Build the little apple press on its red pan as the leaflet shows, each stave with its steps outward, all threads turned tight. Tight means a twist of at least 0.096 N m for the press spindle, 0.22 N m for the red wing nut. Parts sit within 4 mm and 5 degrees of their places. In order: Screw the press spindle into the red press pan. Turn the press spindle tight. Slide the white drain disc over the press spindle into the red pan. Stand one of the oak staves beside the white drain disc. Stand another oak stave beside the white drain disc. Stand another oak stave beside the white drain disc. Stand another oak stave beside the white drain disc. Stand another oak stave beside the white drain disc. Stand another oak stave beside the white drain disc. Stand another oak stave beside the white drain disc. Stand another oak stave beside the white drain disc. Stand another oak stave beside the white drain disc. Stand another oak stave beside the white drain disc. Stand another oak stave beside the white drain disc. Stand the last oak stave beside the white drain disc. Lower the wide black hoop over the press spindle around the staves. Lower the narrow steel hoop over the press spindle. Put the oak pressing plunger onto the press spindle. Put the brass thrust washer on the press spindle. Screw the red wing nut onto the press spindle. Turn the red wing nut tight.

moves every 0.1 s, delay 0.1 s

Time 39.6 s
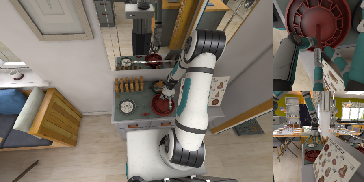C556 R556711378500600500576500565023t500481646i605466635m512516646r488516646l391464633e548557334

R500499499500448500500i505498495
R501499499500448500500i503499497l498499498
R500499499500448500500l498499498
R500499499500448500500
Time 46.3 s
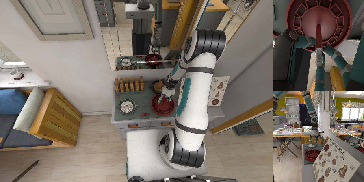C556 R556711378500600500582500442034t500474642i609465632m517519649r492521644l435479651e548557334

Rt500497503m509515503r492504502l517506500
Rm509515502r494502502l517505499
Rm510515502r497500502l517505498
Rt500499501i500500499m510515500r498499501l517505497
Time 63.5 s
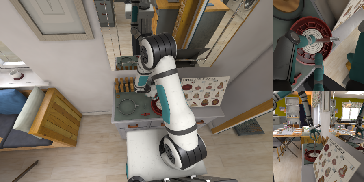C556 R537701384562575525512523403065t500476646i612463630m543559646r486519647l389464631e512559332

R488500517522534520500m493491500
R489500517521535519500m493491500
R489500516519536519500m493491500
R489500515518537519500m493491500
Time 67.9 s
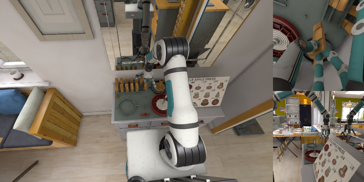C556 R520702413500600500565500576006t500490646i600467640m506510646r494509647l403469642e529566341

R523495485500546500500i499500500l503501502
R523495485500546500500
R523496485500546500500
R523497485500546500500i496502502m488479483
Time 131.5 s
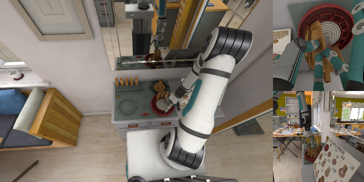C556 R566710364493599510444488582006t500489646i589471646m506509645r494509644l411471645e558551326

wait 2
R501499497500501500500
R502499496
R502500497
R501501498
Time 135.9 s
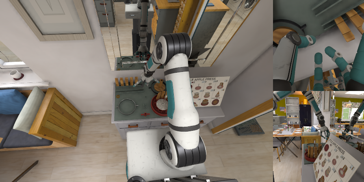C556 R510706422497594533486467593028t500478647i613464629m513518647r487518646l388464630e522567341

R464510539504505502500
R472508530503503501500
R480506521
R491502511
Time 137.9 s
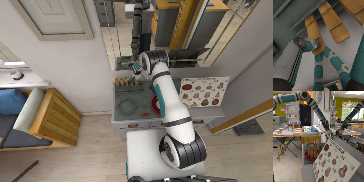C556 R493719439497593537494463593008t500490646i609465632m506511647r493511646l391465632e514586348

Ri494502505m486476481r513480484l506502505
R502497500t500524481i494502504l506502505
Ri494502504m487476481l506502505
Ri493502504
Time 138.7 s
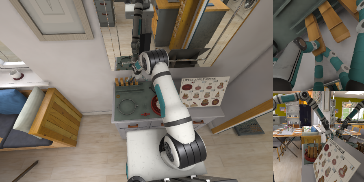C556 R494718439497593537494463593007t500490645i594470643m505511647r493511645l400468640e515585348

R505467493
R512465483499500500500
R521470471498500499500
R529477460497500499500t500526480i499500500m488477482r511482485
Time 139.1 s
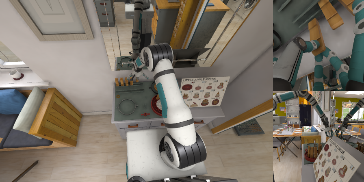C556 R497705434497593537494463593006t500490646i590471645m505509646r494510645l401468640e518570342

R535483452496500500500
R537487449496500500500
R537489448496500500500
R536489448495500499500
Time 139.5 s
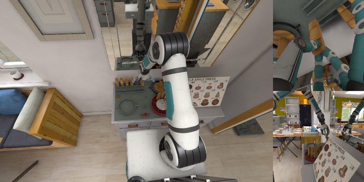C556 R511698413497595532493468594006t500490646i589471645m505509646r494510644l401468640e526555332

R536489448494500499500
R537489448494500500500m489477482r510482486
R538489448494500500500
R537489448494500499500
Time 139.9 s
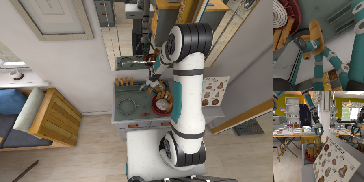C556 R527693391498597525493475597006t500489646i589471645m505509646r494510644l401468640e534544321

R537491449495500499500
R536493451495500500500
R535500457496500500500
R532510465496500499500
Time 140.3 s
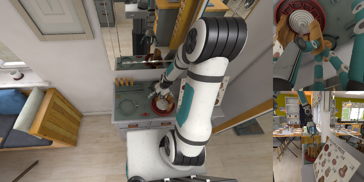C556 R542690369498598518493481598006t500489646i589471645m505509646r493509644l401468640e541537311

R528522476m490477483r510482487
R525534488497500500500
R520537495
R514530498499500499500
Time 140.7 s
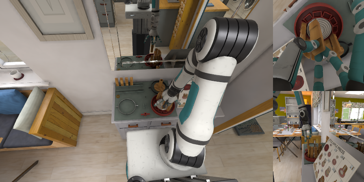C556 R554701361498599514493486599006t500489646i589471645m505509646r494509644l401468640e549544321

R510522498
R505513497
R502504498500500500500
Rt500527479m491476483r509482487
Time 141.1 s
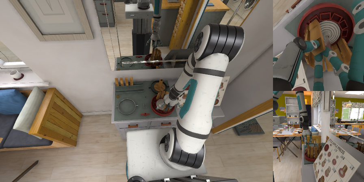C556 R557710360499599513493487599006t500489646i589471645m506509646r494509644l401468640e551549326

hold
hold
hold
R500501499
R499502500500501500500
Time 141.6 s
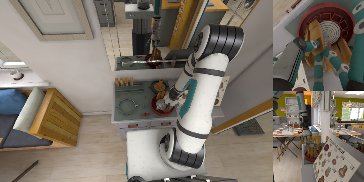C556 R557710360499599513493487599006t500489646i589471645m506509646r494509644l401468640e551549326

R499502500
R500502499
R500504498
R500506498
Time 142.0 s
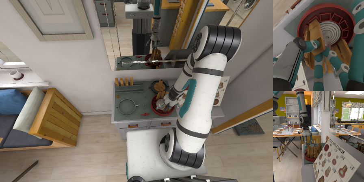C556 R557712361499599513494487599006t500489646i589471645m506509646r494509644l401468640e551551328

R500507499
R500507500
R501508499
R501505499m492476483r508482488
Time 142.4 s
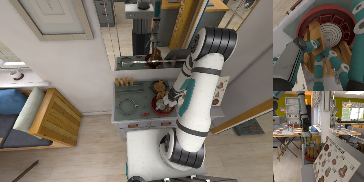C556 R557715361500599512493488599006t500489646i589471645m506509646r494509644l401468640e552554330

hold
R500500498
hold
hold
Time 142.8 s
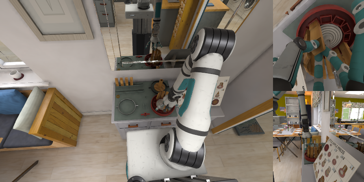C556 R557716361499599512493488599006t500489646i589471645m506508646r494509645l401468640e552554331

hold
hold
hold
hold
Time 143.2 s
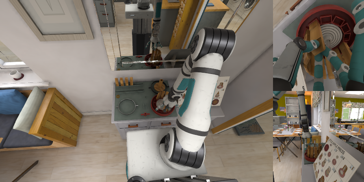C556 R557716361499599512493488599006t500489646i589471645m506508646r494509645l401468640e552554331

hold
Rt500520486m494482489r505488492
R500499499t500506496m498494497r501496498
R500498499t500499500m500501500r500501500
Rr500501500
R501498499m501501500r500501500
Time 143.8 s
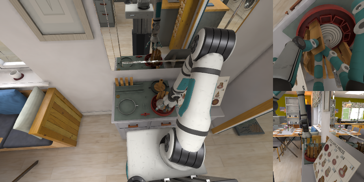C556 R557715361499599512493488599010t500486647i589471645m507510647r493511645l401468640e552554331

R501496499t500500499r500500499
R500494499t500497499i502499499m502502499r498502499l499500499
R500492499t500493499i510497495m506507499r495506500l495498496
R500491499t500492500i516495491m507509500r495506502l492497494
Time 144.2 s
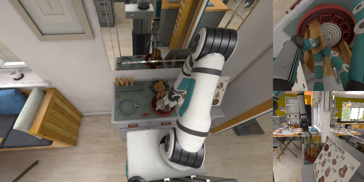C556 R557713361499599514493486599016t500483646i592470644m509512646r491513644l400468640e551552329

R500490498t500495501i515495490m504506501l491497493
R500488499i512496491l492497493e498491491
R501485501i509497493
R500478498500501500500i506498495l496499496
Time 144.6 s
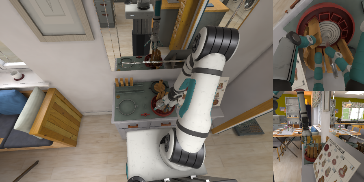C556 R556711361499599513493487599028t500478647i609465632m513518647r487517646l391464633e551550327

R499472498i503499497
R488476502501500500500
R473481509l498499498
R457490516502500500500i501500499
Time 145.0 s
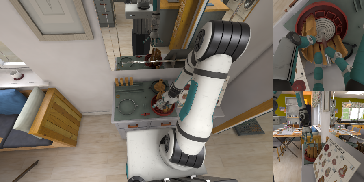C556 R550701363499599515494485599028t500478647i612464630m513518647r487517647l391465633e545543320

R447498521503500500500
R446504523504500501500l496499496
R450505526504500501500
R453505530504500501500
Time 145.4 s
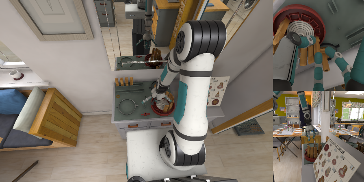C556 R528702373499598519493481598028t500478647i612464629m513518647r487517647l391464632e532546323

R454505537505500501500
R457507543506500501500
R460507547506500501500
R464507549506500501500
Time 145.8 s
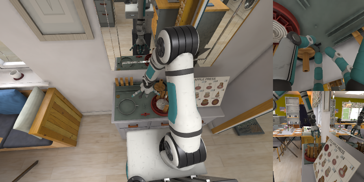C556 R508705393498596527493473596028t500478647i612464629m513518647r487517647l391465632e521554330

R468506551506500501500
R470506553505499501500
R470506554505499501500
R470506554505500501500
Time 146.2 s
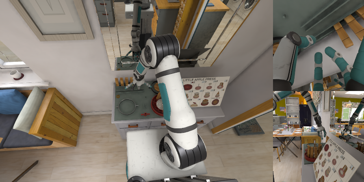C556 R494708416498594534492466594028t500478647i612464629m513518647r487517647l391465632e514566338

R470505552504500501500
R475504545
R482503534502500500500
R490501520
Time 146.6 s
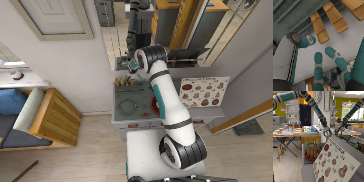C556 R482711436497593537493463593028t500478647i612464629m513518647r487517647l391465632e509580344

hold
R501499500
hold
hold
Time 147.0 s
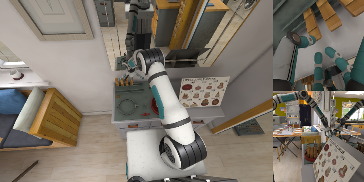C556 R481711438497593537493462592028t500478647i612464629m513518647r487517647l391465632e509582345

hold
R501507499t500502500m499498500r501498500
R501514498500501500500t500505500m497496500r503496500
R501516498t500505500m497496500
R501513499t500505500m497496500r503496500
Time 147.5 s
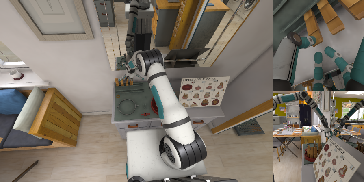C556 R481715438498593537493463593022t500481647i612464629m511516647r489515647l391465632e508586346

R502508499t500505500m497495500r503496500
R502503499t500505500m497495500r503496500
Rt500505500m497495500r503496500
Rt500501499m499498499r501498499
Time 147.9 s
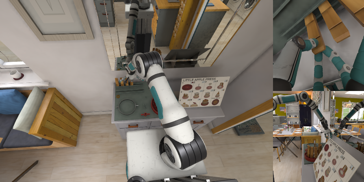C556 R481719438498593537493463592012t500487647i612464629m508512648r492512647l391465632e508588347

Rt500511493i498500502m493491493r506490493l498499498
Rt500522485i496501503m488483486r512483486l501500501
Rt500528479i494502505m485479482r515479482l504501503
Ri494502505m487480483l506502505
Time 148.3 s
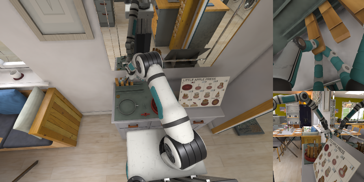C556 R481719438498593537493463593008t500489646i610464631m506510646r494510646l392465633e508588347

R501490499i494502505m487479483l506502505
R501476499t500525481i494502505r513478482l506502505
R500467491500501501500i494502504l504501503
R499467478499502501500i494502504r512479483
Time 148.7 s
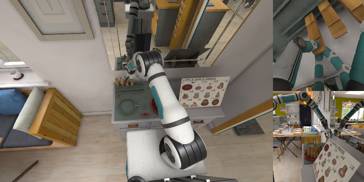C556 R481712438498593537494463593006t500489645i603467637m506509645r494509645l399467639e509581344

R498474462498503501500i493502504r512480484
R497484447498505501500i493502504
R497491438497506501500i493502504
R499495436496506501500
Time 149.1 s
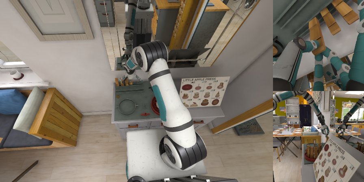C556 R480703419498594535500465594006t500489645i595469642m506509645r494509645l400467640e507565334

R504496439495507501500i495502503m488480484
R511497442495508501500
R520497447496508501500
R529497452496507501500
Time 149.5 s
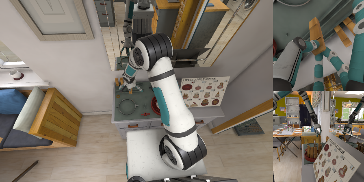C556 R483701393500596530511471595006t500489645i589471645m506509645r494509645l400467640e508554325

R539496458495508501500r511479484
R547496463495508501500
R553496467495509500500
R557497470495509500500
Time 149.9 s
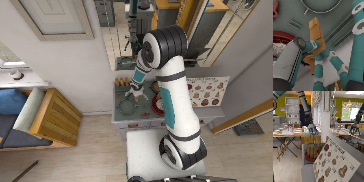C556 R500700375502597523523477595006t500489645i589471645m506509645r494509645l400467640e517546320

R559496472496508500500
R560496472496508500500
R559497473496508500500
R559500476496507499500
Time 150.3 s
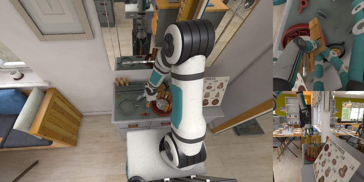C556 R526699363503599517535483592006t500489645i589471645m506509645r494509645l400467640e531541317

R551506484497506499500
R539514496498504499500m489480484r510479484
R526520507499503499500
R515523515
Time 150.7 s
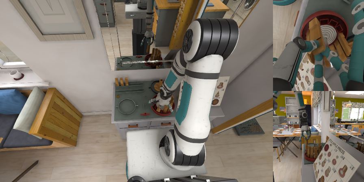C556 R545703358505599513542486590006t500489645i589471645m506509645r494509645l400467640e541545323

R508518513
R503507506500500499500t500526480m490480486
hold
R500498499
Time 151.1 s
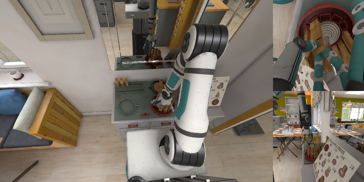C556 R548710362506599512543487590005t500489646i589471645m506509645r494509645l400467640e542549327

hold
hold
hold
hold
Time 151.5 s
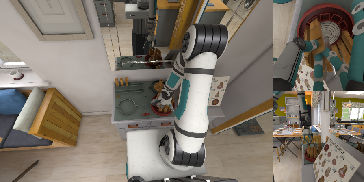C556 R548710362506599512543486589005t500489646i589471645m506509645r494508645l400467640e542549328

hold
R501500498
hold
Rt500527479m491480485r509479485
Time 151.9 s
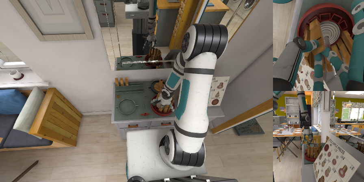C556 R548710362506599512543487589005t500489646i589471645m506509645r494508645l400467640e542549328

hold
hold
R501500499500499500500
R502502499500498500500
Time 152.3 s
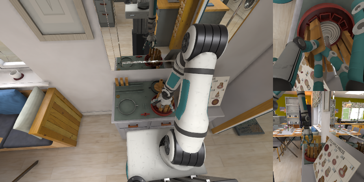C556 R548710362506599512542487590005t500489646i589471645m506509645r494508645l400467640e542550328

R502504499
R501507498
R500508498
R500508499
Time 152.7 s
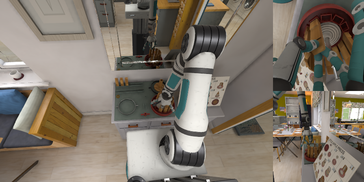C556 R548713362505599511541487590005t500489646i589471645m506509645r494508645l400467640e543552330

R500508499m492480485
R500505499
hold
hold
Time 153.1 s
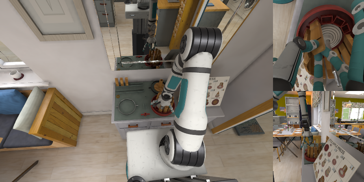C556 R548715362505599511541488590005t500489646i589471645m506508645r494508645l400467640e543554332

hold
hold
Rm493480486r508479485
Rt500521485m493485490r508485490
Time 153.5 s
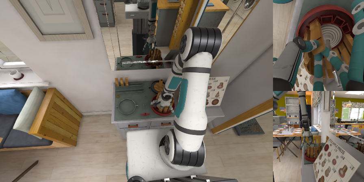C556 R548715362506599512541487590005t500489646i589471645m506508645r494508645l400467640e543554332

R501499499t500508496m498494497r502494497
Rt500499500m500501500r500501500
R501498499
Rt500500499m500500499r500501499
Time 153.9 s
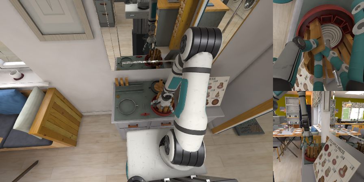C556 R548715362506599512541487590009t500486647i589471645m507510646r493510646l400467640e543554332

R500498498m500500499r500500499
R500497498t500498499m502502500r498502500
R501494499t500494499i508497496m504505500r496505500l496499497
R501491499t500492500i513496492m505506501r496506501l494498496
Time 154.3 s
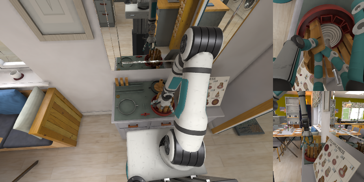C556 R548714362506599512541486590015t500483646i591471645m508512645r491512645l399467639e543552331

R501490499t500494501i513496492m504505501r496505501
R500490499t500498501i513496491m503504501r498504501l491497493
R499489500i510496492e499492492
R498487503i509497493l494498494
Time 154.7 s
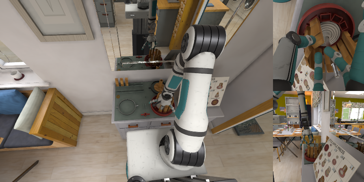C556 R548712363506599513541486590027t500478647i607466634m513517646r488517646l391464633e543551330

R493482504500499501500i506498495l496499497
R480479516501498501500
R467488528502496501500
R458496537502493501500i501500499
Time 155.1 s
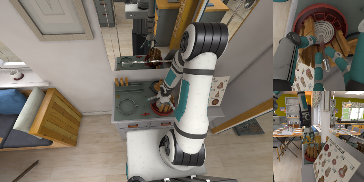C556 R541705370505599514538485591028t500478647i611464631m513518646r488518646l387463629e537547326

R457502540503492500500i502499498
R457504540504492500500
R457503539505491501500
R458502539506490501500i501500499
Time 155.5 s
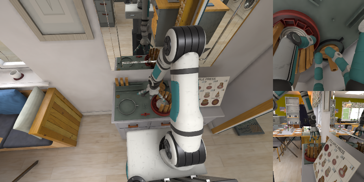C556 R521707387503598520526480594028t500478647i613463629m513518646r488518646l387463629e527553331

R458502539506490500500
R458503539505490499500
R458503539506489499500
R458503540506490500500
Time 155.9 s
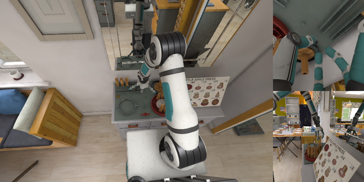C556 R502708405501596528511472595028t500478647i611464631m513518646r488518646l387463629e517562336

R458502539505491500500i502499498
R458502539505491499500
R458502540505492499500
R459502539505493499500
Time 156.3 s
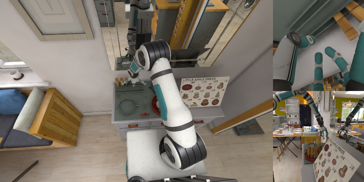C556 R483710424498594534498466594028t500478647i613463629m513518646r488518646l387463629e509573340

R463502535504495500500
R471501528502497500500
R481500519
R492499508
